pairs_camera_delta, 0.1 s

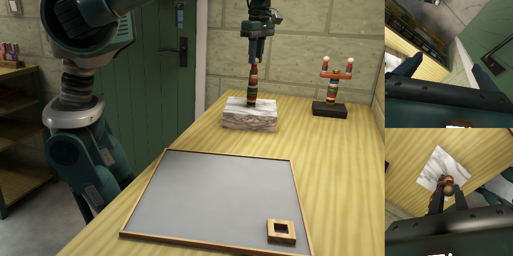R 204 -223 1021, -1 92 40, -77 25 -59, 23. L -57 -437 1330, -1 92 40, -12 -40 91, 110. Base. Camera 436, 1 -92 -40

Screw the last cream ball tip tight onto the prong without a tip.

R: position x=+0 y=+0 z=+0 rotation rx=-0.4 ry=+24.7 rz=+10.7 grip=-22 | L: position x=+0 y=+0 z=+0 | base forward=+0 left=+0 turn_left=+0.0
